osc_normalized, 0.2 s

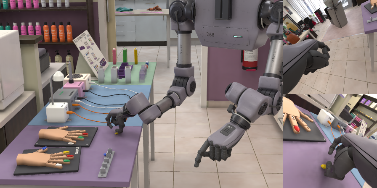R 339 -402 13, -1 -26 -97, -28 -93 25, 10, tips 15 29 108, 22 64 110, 5 43 75, -11 40 66, -27 37 59. L 598 211 125, 4 -12 -99, -91 42 -9, 0, tips 27 -83 88, 26 -110 121, 5 -41 64, -11 -37 59, -27 -37 55. Base. Camera 1717 730 739, -78 -55 -30, -57 82 -2

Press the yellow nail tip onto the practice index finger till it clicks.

[-0.001, 0.011, 0.000, 0.000, 0.000, 0.000, 0.77, 0.000, 0.000, 0.000, 0.000, 0.000, 0.000, 0.000, 0.000, 0.000, 0.000, 0.000, 0.000, 0.000, 0.000, 0.000, 0.000, 0.000, 0.000, 0.000, 0.000, 0.000, 1.00, 0.000, 0.000, 0.000, 0.000, 0.000, 0.000, 0.000, 0.000, 0.000, 0.000, 0.000, 0.000, 0.000, 0.000, 0.000, 0.000, 0.000, 0.000]
